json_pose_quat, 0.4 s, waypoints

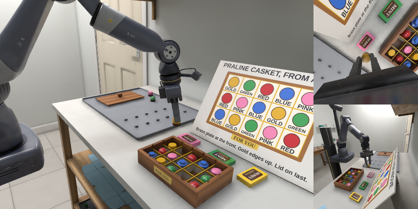R 545 -293 95, 13 -12 -98, -68 -73 -1, 27. Base. Camera 9 -754 393, 65 68 -34, 72 -69 1
{"arm": {"position": [0.545, -0.293, 0.095], "rotation": [0.030, 0.927, -0.363, 0.084], "gripper": 0.027}, "base": [0.000, 0.000, 0.000]}

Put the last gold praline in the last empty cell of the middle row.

{"arm": {"position": [0.455, -0.415, 0.101], "rotation": [0.034, 0.924, -0.373, 0.080], "gripper": 0.024}}
